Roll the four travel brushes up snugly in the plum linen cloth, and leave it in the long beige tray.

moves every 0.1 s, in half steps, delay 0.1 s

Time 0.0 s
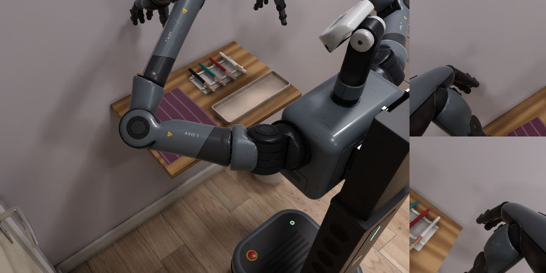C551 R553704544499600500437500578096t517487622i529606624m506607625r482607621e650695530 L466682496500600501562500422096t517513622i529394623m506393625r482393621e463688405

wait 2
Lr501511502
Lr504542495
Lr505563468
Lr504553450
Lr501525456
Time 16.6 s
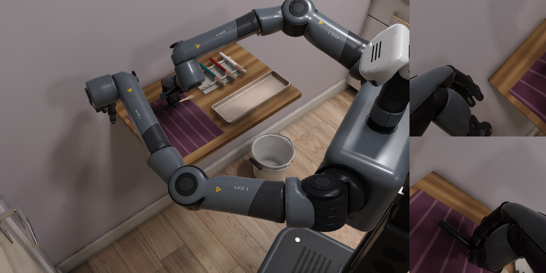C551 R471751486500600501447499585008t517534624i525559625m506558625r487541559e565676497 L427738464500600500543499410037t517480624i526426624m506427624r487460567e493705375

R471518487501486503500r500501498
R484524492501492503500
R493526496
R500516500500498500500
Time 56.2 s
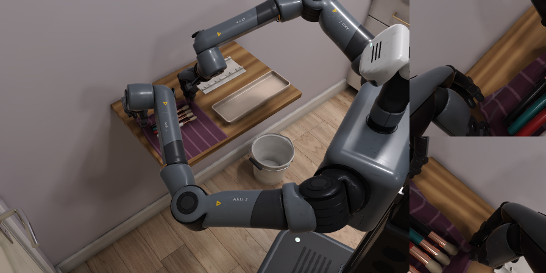C551 R486752495502600498435503576000t516538624i524550625m506547624r486543556e579672510 L448751472501600499543499410033t516478623i526428625m506430624r487460566e494716370

L499500506500508500500
L500500504i500501500
L501504503t501499500i500501500
L500508500500500500500
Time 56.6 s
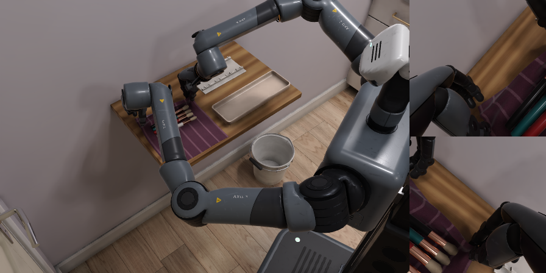C551 R486752495502600498435503576000t516538624i524550625m506547624r486543556e579672510 L448751473500600499538499408033t516478623i526428625m506430624r487460567e494715371

L498514499
L500514500
hold
L501502498
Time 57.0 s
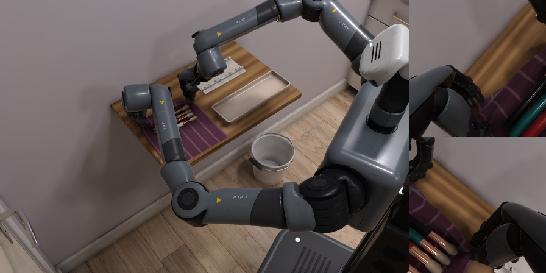C551 R486752495502600498435503576000t516538624i524550625m506547624r486543556e579672510 L447754473500600499538499408032t517478623i526429625m506430624r487460567e494716371

hold
L500500500
hold
hold
hold
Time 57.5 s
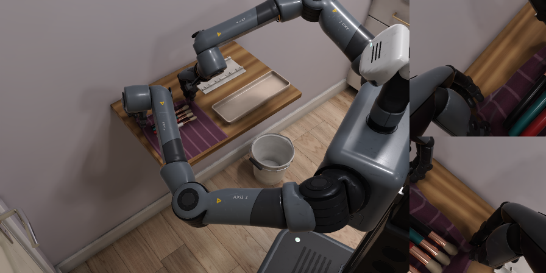C551 R486752495502600498435503576000t516538624i524550625m506547624r486543556e579672510 L447754473500600499538499408032t517478623i526429625m506430624r487460567e494717371

hold
hold
hold
L500508500
L501516498502500501500
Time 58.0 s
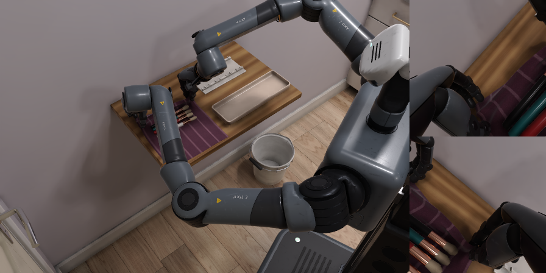C551 R486752495502600498435503576000t516538624i524550625m506547624r486543556e579672510 L447754473500600499538499408032t517478623i526429625m506430624r487460567e494717371

L501520498
L500516500
L500514500
Lt500499500
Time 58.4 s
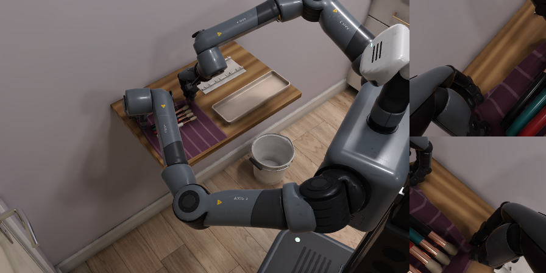C551 R486751495502600498435502576000t516538624i524550625m506547624r486543556e579672510 L447756473499600500538500408031t517478623i526430624m506430624r487460567e495718370

L501512498t500497500m500501500
Lt501493499i500502500m500503500r500500498
Lt501492499i500503500r500500497
Lt501494499
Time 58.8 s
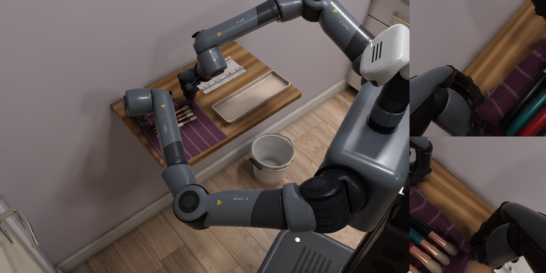C551 R486751495502600498435502576000t516538624i524550625m506547624r486543556e579672510 L447756473499600500538500408027t517475623i526430624m506431624r487460566e495718370

Lt500498500r500500497
Lt500501500r500500497
hold
Lt500497500i500503500m500502500r500499500
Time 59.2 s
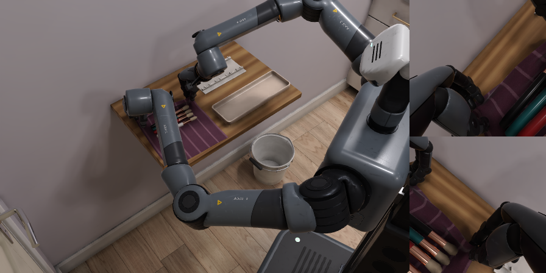C551 R486751495502600498435502576000t516538624i524550625m506547624r486543556e579672510 L448756474499600501538501408023t517471623i525432624m506433624r487460562e495718370

L501510494t501489497i499507499m500506498r500499500
L501510491t502480493i499512497m500510496r500499498
L502510489t502480493i499512497m500511496
L504510490497500498500i499509498r500500497
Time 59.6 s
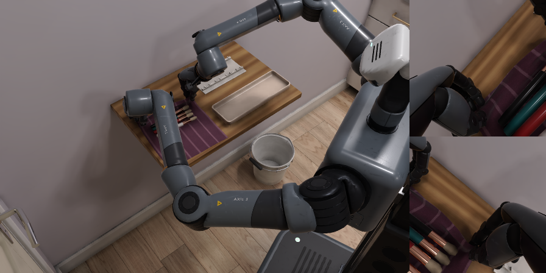C551 R486751495502600498435503576000t516538624i524550625m506547624r486543556e579672510 L448757473500600500538500408001t519458619i525440622m506440621r487459560e495718370

R498500499 L502508489m500505499r500499497
L501508491t500492497i499508498m500504499
R500502500 L502510492496500500500t501491497m500504499
L502510492t501490497i499509498m500505499
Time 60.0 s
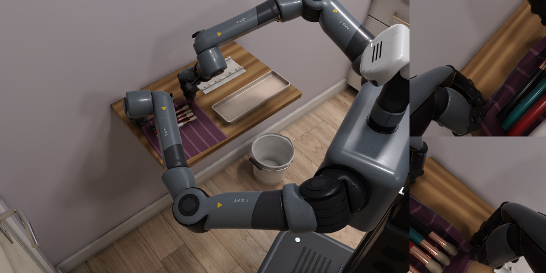C551 R486751495502600498435502576000t516538624i524550625m506547624r486543556e579672510 L448757471500600500538500408000t519455618i525441623m506445621r487458557e495719368

L502510492497500498500
L502510492495500497500t501489496i499510497m500506498
L504512490t501487495i499511497m500507498
L502512492
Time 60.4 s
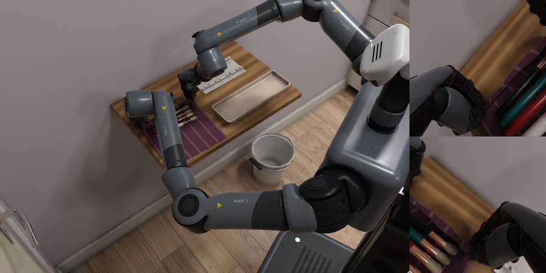C551 R486752495502600498435502576000t516538624i524550625m506547624r486543556e579672510 L449756470501600498538498408000t518455620i525442624m506446622r486458557e495718368

L501512491495500497500i499511496m500507497
Lt502485494i499512496m500508497
L500512496t502485493m500508496
L500510496i499512496
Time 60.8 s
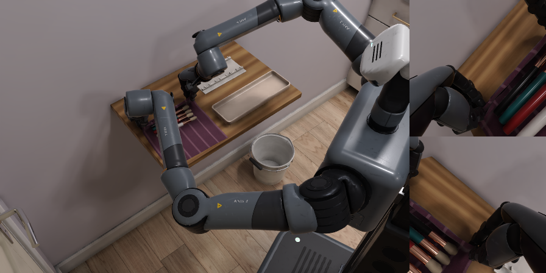C551 R486752495502600498435502576000t516538624i524550625m506547624r486543556e579672510 L449756469502600497538496408000t518455621i524443624m506447623r486458557e494718368

Lt502484493i499512496m500508496
hold
Lt502483492i499512495
L498512496497500501500i499513495m500509496
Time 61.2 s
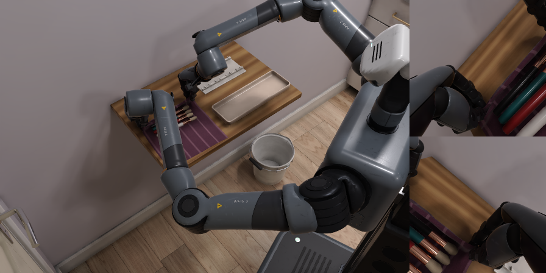C551 R486752495502600498435502576000t516538624i524550625m506547624r486543556e579672510 L449756469502600497538496408000t517456621i524444624m506447623r486458557e494718368

hold
hold
Lt503482492
hold
hold
Li499513495m500509495
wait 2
L499504494
L499494494498498499500
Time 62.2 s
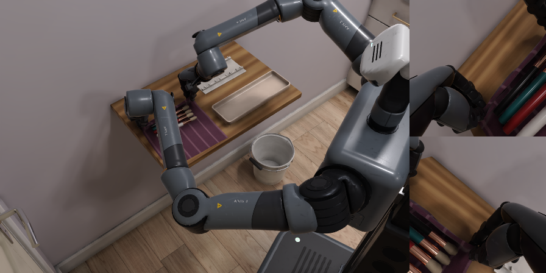C551 R486752495502600498435502576000t516538624i524550625m506547624r486543556e579672510 L449756469501600496538496408000t517456621i524444624m506448623r486458557e494718367

L499488494498494499500
L500486496500490500500t503481491
L500486496501490503500
L500490496502490501500
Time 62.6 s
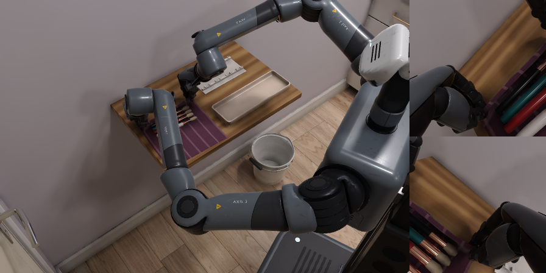C551 R486752495502600498435503576000t516538624i524550625m506547624r486543556e579672510 L449754468502600496543496410000t517456621i524444625m506448623r486458557e494717367

L500492496500490500500
L500492496500490500500
L500492496502490501500
L500492496502490501500
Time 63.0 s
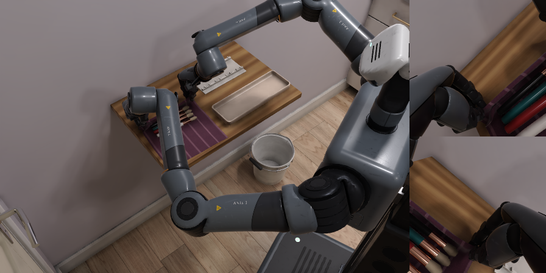C551 R486752495502600498435503576000t516538624i524550625m506547624r486543556e579672510 L449752467502600497550496413000t517455621i524444625m506448623r486458557e494717365

L501494498500492500500
hold
hold
hold
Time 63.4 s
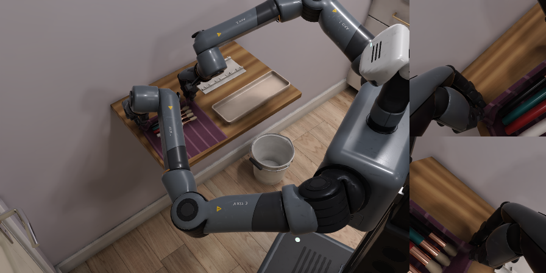C551 R486752495502600498435503576000t516538624i524550625m506547624r486543556e579672510 L450751467502600497553497416000t517455621i524444625m506448623r486458557e494718365

L499500497
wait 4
R503498499502500501500 L501500498502500501500
R506494494505500503500 L504494493505500503500
R512490488506500506500 L508490486506500506500t504483492i499514494m500506497
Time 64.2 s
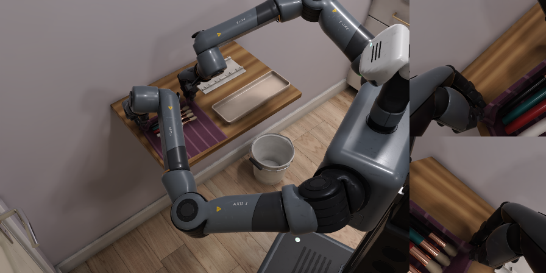C551 R486752495502600499435502576000t516538624i524550625m506547624r486543556e579672510 L450751467502600498553497415000t516454621i524444625m506451622r486458557e494718364

R512486484507500507500 L511488486507500507500
R513486482509500508500 L514488485510500506500
R515490483510500506500 L514488485510500506500
R515492483510500506500 L513490482507500507500
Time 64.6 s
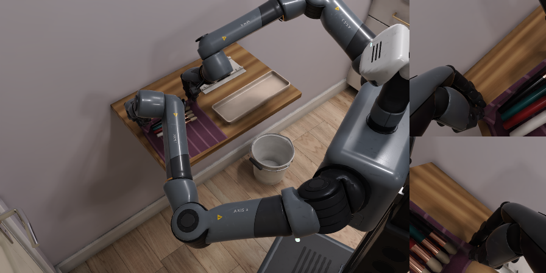C551 R488749492496600505435493576000t516538624i524550625m506547624r486543556e581668509 L452749464496600505553506416000t517454621i524443625m506451622r486458557e495720356

R514494481509500505500 L514494481507500507500m500506497
R517498480509500505500 L515498479510500506500
R515500479510500506500 L515500479510502506500
R515502479510500506500 L515500479509502505500
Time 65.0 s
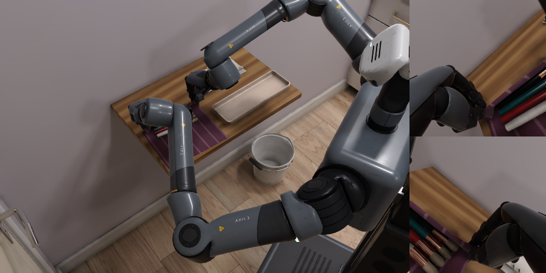C551 R491748488492599511436487576000t516538624i524550625m506547624r486543556e581666508 L455747461492599510553513416000t517454621i524443625m506451622r486458557e496722350

R516506477509500505500 L515504479509500505500
R518508478509500505500 L515508479507500507500
R517508480510500506500 L516510477509500508500
R515508479510500506500 L516510477510500506500
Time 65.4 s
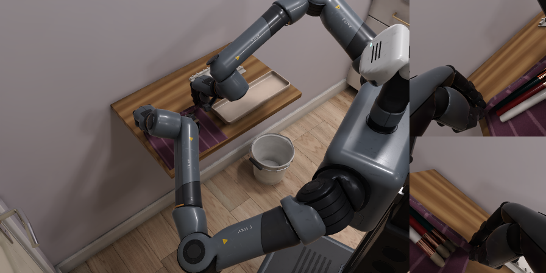C551 R495749483486597518437477574000t516538624i524550625m506547624r486543556e578665506 L458748456486597518552522417000t517454621i524443625m506451622r486458557e500726340

R516510477510500506500 L517510476509500505500
R519512477509500505500 L517512476509500505500
R518512478509500505500 L516514477509500508500e520510463
R515512479510500506500 L515514479509500508500
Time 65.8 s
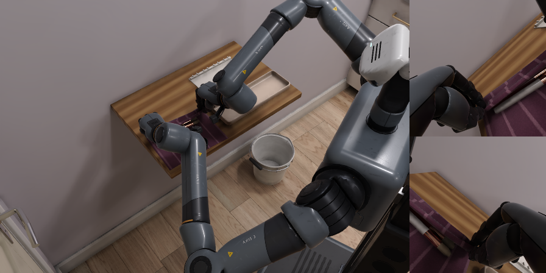C551 R498751479482595525438470572000t516538624i524550625m506547624r486543556e575665503 L462751451482595525551531419000t517454621i524443625m506451622r486458557e504729332

R516514477509500505500 L515514479509500505500
R515514479507500504500 L515514479507500504500
R510512487505500503500 L510510487
hold
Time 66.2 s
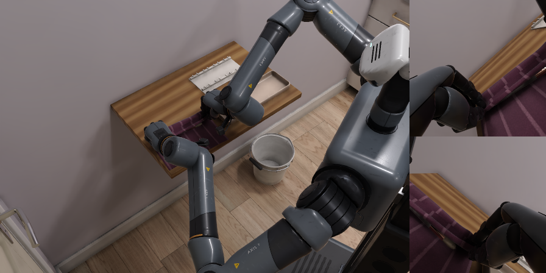C551 R501753475478593530439464570000t516538624i524550625m506547624r486543556e572666501 L465753447478593530549537421000t517454621i524443625m506451622r486458557e508731327

hold
R501500503
hold
hold
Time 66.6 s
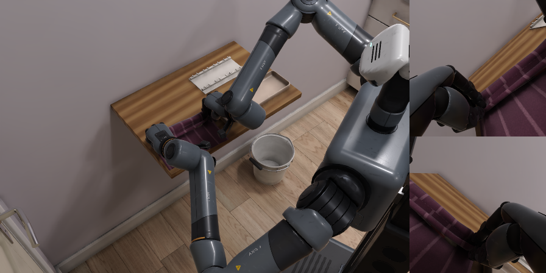C551 R501754474478593531439462570000t516538624i524550625m506547624r486543556e571666500 L465753447478593530549537421000t517454621i524443625m506451622r486458557e509732326

hold
hold
R503500499493500496500 L501500498493500496500
R504500498486498489500t503518492i499494497m500498497r500499502 L503498495486502492500t502492496i499507497m500498499r500500501
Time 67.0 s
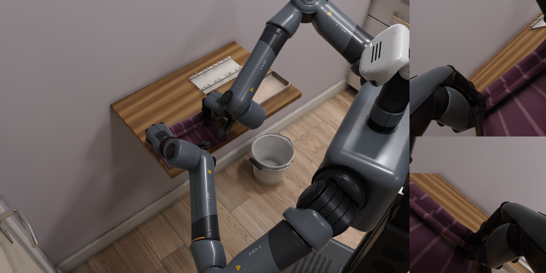C551 R501754474478593531439462570000t516538624i524550625m506547624r486543556e571666500 L465753447478593530549537421000t517454621i524443625m506451622r486458557e509732326

R505498496482496487500t502496498i501513501m500517501r500499505 L503496495483502490500t500514502i501490500m500487502r500501505
R506498494482494487500t501478500i503530502m500529502r500497507 L503496495482502487500t500532503i502482500m500475503r500502508
R505496491485494486500t501472500i503527500m500532501r500498507 L502496492482502487500t500535503i502476500m500472503r500500506
R504494490485496486500t500477501i502516499m500520500r500499506 L504496490482502487500t500523501i502483500m500480501r500501505
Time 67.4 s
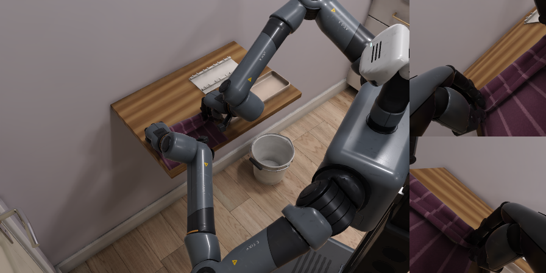C551 R503754473485597519435476572011t517534623i525561626m506561624r487541561e575666504 L466753445485597520550524417011t517465622i525436625m506439624r487459561e505726328

R506494490482496487500t500490499i501508498 L505494491482502487500m500490500
R507494488482496487500t500498500i500504499 L505492491481502488500t500502500i500498500
R509494489482496487500 L506492490483502490500
R509494485482494487500 L506494490483502490500
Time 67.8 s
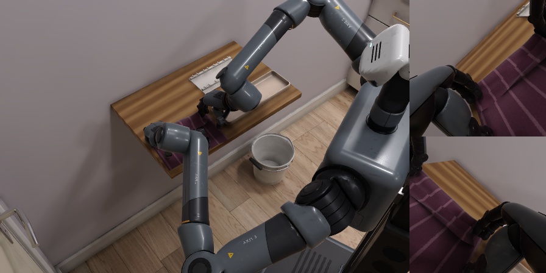C551 R504753470495600508431491572052t517512623i527580625m506581624r487540567e579666507 L467752443494600506551508414052t517488624i527419625m506419625r487460566e501721331

R510494483484494488500 L507494488482502487500
R512494481484496488500 L508494486484502488500
R513496480 L510496483490500494500
R515500476 L513500480
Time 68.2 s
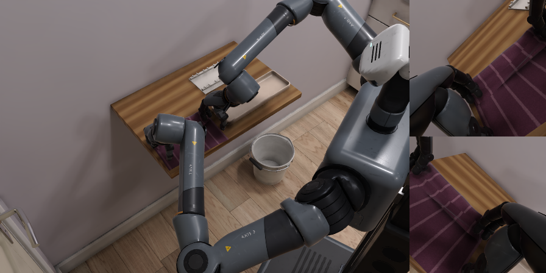C551 R507752466505600496429506570052t517513624i527581624m506581624r487540567e582667509 L469751440503600494549493413052t517488624i527419625m506419625r487460566e498717334

R516502470e488492488 L514502478
R515504472e488492488 L513504480
R514504478 L512504481
R513506482 L509504485
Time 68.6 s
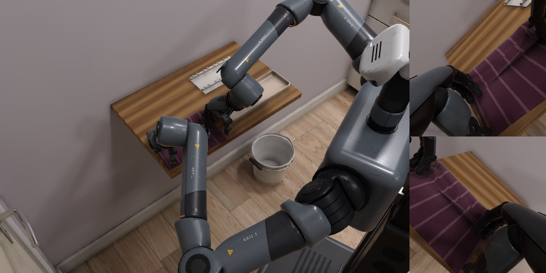C551 R510752460505600494429508570052t517513624i527581624m506581624r487540567e580665507 L472752435504600493549492413052t517488624i527419625m506419625r487460566e500716329

hold
R502500497
hold
hold
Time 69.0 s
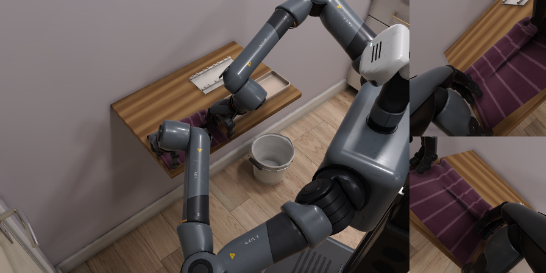C551 R512753458505600494429508570052t517513624i527581624m506581624r487540567e579665507 L473752433504600493549492413052t517488624i527419625m506419625r487460566e501716328

L502502501
R502508501 L503508499
R503514502 L506514499
R503516502 L503516499
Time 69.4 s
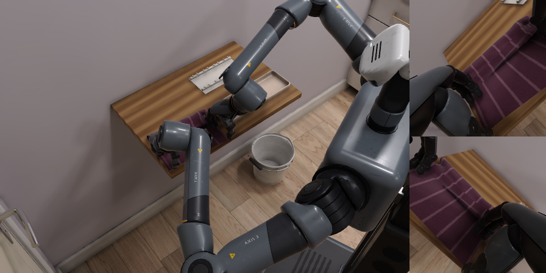C551 R512754459506600494429508570052t517513624i527581624m506581624r487540567e579666507 L474754433504600492549492413052t517488624i527419625m506419625r487460566e501717328

R502514501 L500514500
R501510498 L500510500
L501506498
R498502499 L501506498
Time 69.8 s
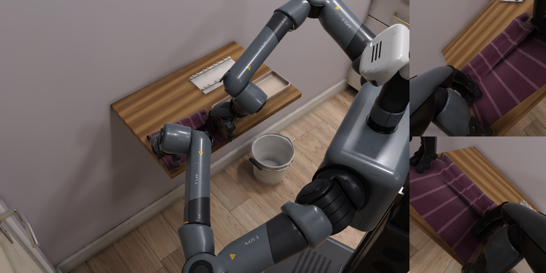C551 R512756459506600494429508570052t517513624i527581624m506581624r487540567e578667507 L474755434503600493549492413052t517488624i527419625m506419625r487460566e501717328

R497504501
R500504500 L502506497
R502504497 L504504493
R504504493499500497500 L506504490
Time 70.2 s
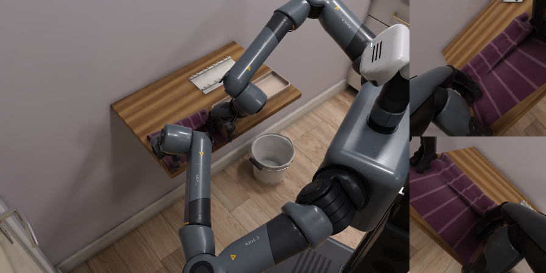C551 R512757459505600494429508570052t517513624i527581624m506581624r487540567e578667507 L474755433503600493549493413053t517488624i527418625m506419625r487460566e502718327

R504504490 L507504485
R505504489m500500501 L509504482i500501500
R506502490i500499501 L509504482
R505502489 L509504482
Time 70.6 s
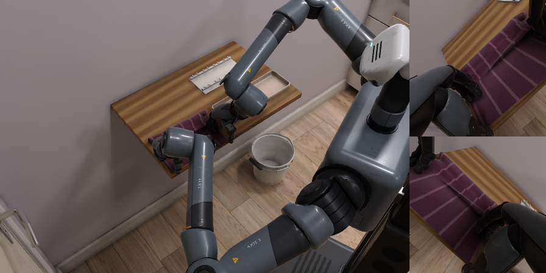C551 R513756457506600495429508570053t517513624i527581625m506582625r487540567e577667506 L476755430503600493549493413053t517488624i527418625m506419625r487460566e503716323

R505504489 L509504482m500499500
R506504490 L508504484i500502500
R507504493 L507504488
R503504495i500499499m500499500 L505504491
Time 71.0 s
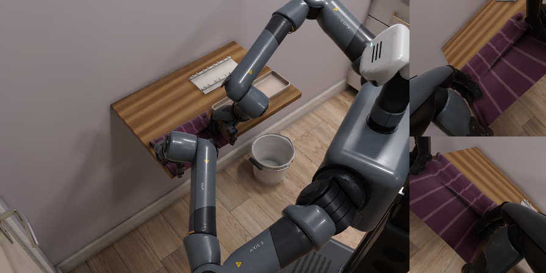C551 R514756455506600495429508570052t517513624i527581625m506582625r487540567e576667505 L477755427503600493549493413053t517488624i527419625m506418625r487460566e504715321

R502504497
Lm500501500
Ri500501500 L501504498
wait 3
R505502496510500511500 L503504495513500506500
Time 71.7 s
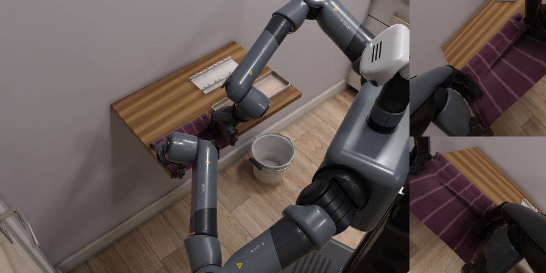C551 R514756454506600495429508570052t517513624i527581624m506581625r487540567e576667505 L478755426503600493549492413052t517488624i527419625m506419625r487460566e505715320

R507502493521500523500 L505506491527500514500
R510504487527500528500 L508508486532500517500
R511508486527500528500 L510510483533500518500i500499500
R511512486528500527500 L511512486533500518500
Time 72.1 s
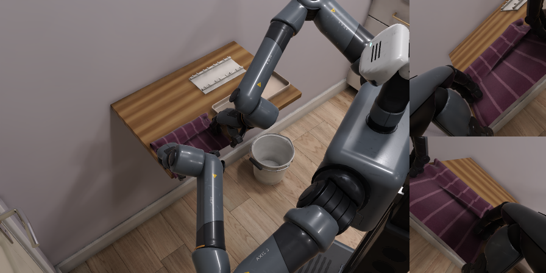C551 R515757453493599507429490569052t517513624i527581624m506581625r487540567e572665500 L478756426495600508550510414052t517488624i527420625m506419625r487460566e511715312

R510514487528500527500 L512514488533502518500
R509514489526500526500 L511514490533502518500
R508512491526502526500 L510514492533500518500
R506514494527502528500e452514418 L505514496532500520500
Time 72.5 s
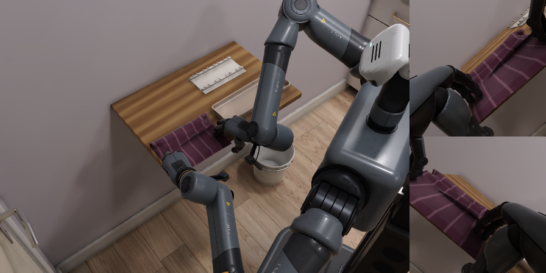C551 R516760451471592528434460564052t517513624i527581624m506581625r487540567e559668485 L480759424481592535545540420052t517488624i527419625m506419625r487460566e529726301

R500514500526500526500e458502404 L502516501531500519500
R485510505517500515500e476492424 L499514513520500513500
R474508512e494492468 L496510526
R474504519 L490502531
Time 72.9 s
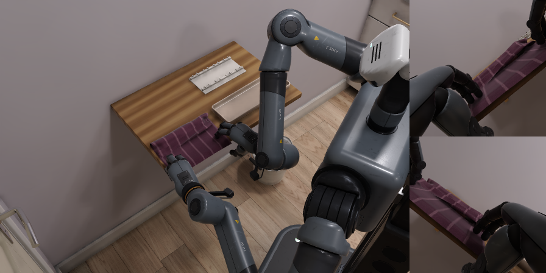C551 R515762451458581540442442557052t517513624i527581624m506581625r487540567e554668472 L480761424472582550540558429052t517488624i527419625m506419625r487460566e540739302

R482500522500500500500 L488500528
R490496513 L491500515
hold
R500498500
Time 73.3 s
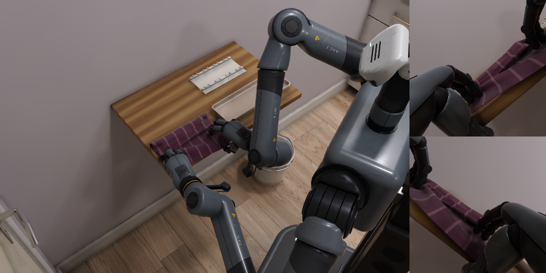C551 R511762455458581541442441557052t517513624i527581624m506581625r487540567e554667472 L478761430471581551540558429052t517488624i527419625m506419624r487460566e536742306

hold
hold
hold
R501496498t500505500i500495500m500495500 L499496497t500495500i500505500m500505500
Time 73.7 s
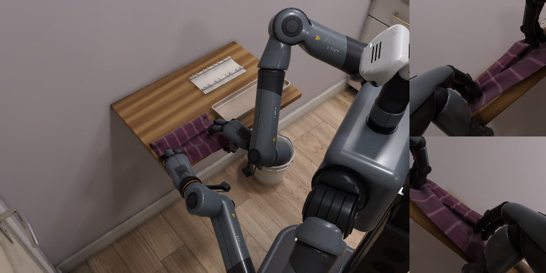C551 R511762455458581541442441557052t517513624i527581624m506581625r487540567e554666472 L478761430471581551540558429052t517488624i527419625m506419625r487460566e536742306

R502492497 L500492496
R505490496t500505500i500495500m500495500 L503488495t500495500i500505500m500505500
R505490496t500499500i500495500m500495500 L505488496t500501500i500505500m500505500
R505490496i500496500m500495500 L505490496i500505500m500505500
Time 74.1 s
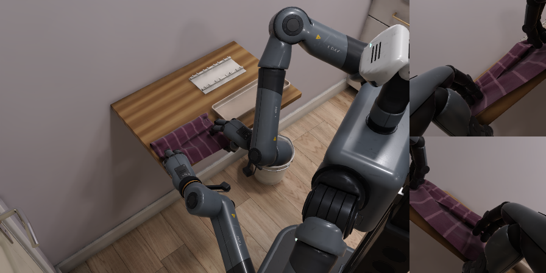C551 R511760455458581541442441557043t517516624i526576624m506576625r487540567e555666472 L478760429471581551540558429044t517484624i526424625m506423625r487460566e536741306

R505492496i500496500m500495500 L503492495i500505500m500505500
R505492496i500496500m500495500 L503492495i500505500m500505500
R503494495i500496500m500495500 L503494495i500505500m500505500
R503496495i500496500m500495500 L503494495i500505500m500505500
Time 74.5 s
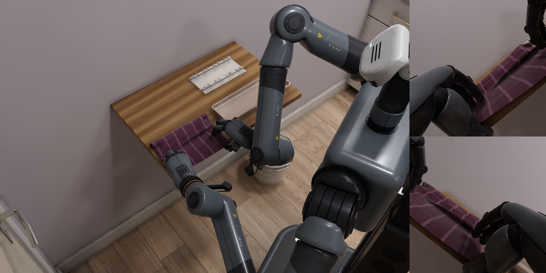C551 R512759454458581541442441557040t517514624i526571624m506570625r487540567e555664472 L479758428472581551540558429040t517486624i526430625m506429625r487460566e536739304

R505496496i500496500m500494500 L502496497i500505500m500505500
R505496496i500496500m500494500 L502496497i500505500m500505500
R504496498i500496500m500494500 L503498495i500505500m500505500
R504498498i500496500m500494500 L503498495i499505500m500505500
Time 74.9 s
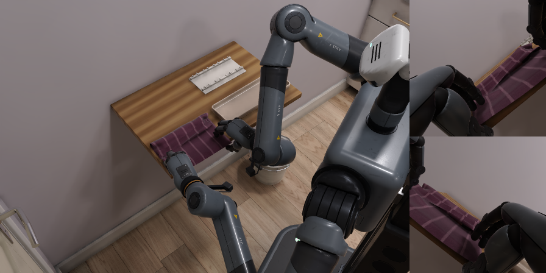C551 R513758453458581541442441557034t517514624i525567624m506563625r487540567e555664472 L479757427471581551540558429034t517486624i525436625m506436625r487460566e537738303

R505498496i500496500m500494500e499490486 L503498495i499505500m500505500
R503498495i500496500m500494500e499486478 L503498495i499506500m500505500
R503498495i500496500m500494500e500486481 L503496495i499506500m500505500
R505498496i500495500m500494500e501490491 L502496497i499506500m500505500
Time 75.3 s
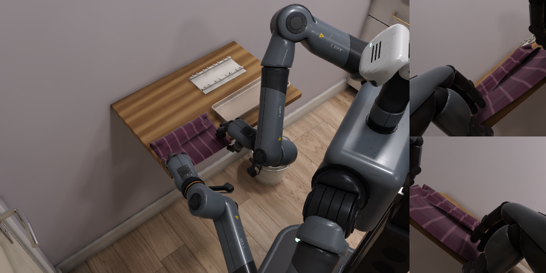C551 R514757452458581541442441557028t517514624i525562625m506556625r487540567e555662469 L480757426471581551540558429028t517486624i524442625m506442625r487460566e538737302

R504498498i500495500m500497499 L502498497i500505500m500505500
R504498498i500495500 L502498497t500491499i500503499m500502499
R503496499i500495500 L501496498t501482498i499506497m500505497r500500498
R501494498t500505500 L501496498t500491500i500501500m500502500r500500501
